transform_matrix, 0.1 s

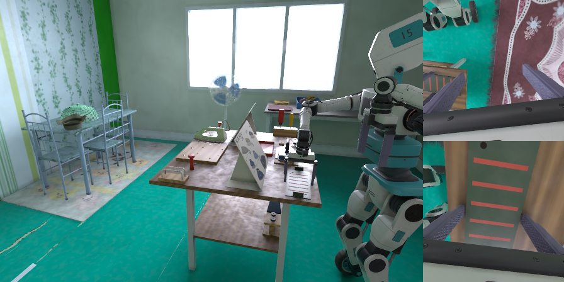R 462 -12 13, 0 0 -100, 95 -30 0, 128. L 334 361 310, 0 0 -100, 0 100 0, 128. Base. Camera 915 1285 679, 1 -95 -32, -100 -1 0
right matrix: 0.301 0.954 0.000 0.462 0.954 -0.301 -0.005 -0.012 -0.004 0.002 -1.000 0.013; gripper: 0.128
left matrix: -1.000 -0.001 0.000 0.334 -0.001 1.000 0.000 0.361 0.000 0.000 -1.000 0.310; gripper: 0.128
base: 0.000 0.000 0.000

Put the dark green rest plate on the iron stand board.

right matrix: 0.301 0.953 0.001 0.463 0.953 -0.301 -0.004 -0.012 -0.004 0.002 -1.000 0.013; gripper: 0.086
